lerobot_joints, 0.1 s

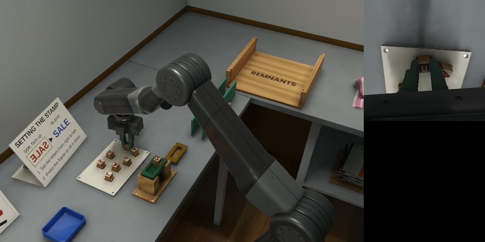R joints -12 62 55 0 63 70, 714 73 32, 0 0 -100, -85 -53 0, 17. Torso joints 489. Base. Camera -192 577 995, 59 -49 -64, -63 -77 1
{"j1.pos": -12.0, "j2.pos": 61.9, "j3.pos": 55.3, "j4.pos": -0.1, "j5.pos": 62.7, "j6.pos": 69.9, "grip.pos": 15, "t1.pos": 489.2, "forward.pos": 0.0, "left.pos": 0.0, "turn_left.pos": 0.0}

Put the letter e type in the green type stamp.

{"j1.pos": -12.0, "j2.pos": 61.0, "j3.pos": 55.1, "j4.pos": -0.1, "j5.pos": 63.8, "j6.pos": 69.9, "grip.pos": 0, "t1.pos": 489.3, "forward.pos": -0.2, "left.pos": 0.0, "turn_left.pos": 0.0}
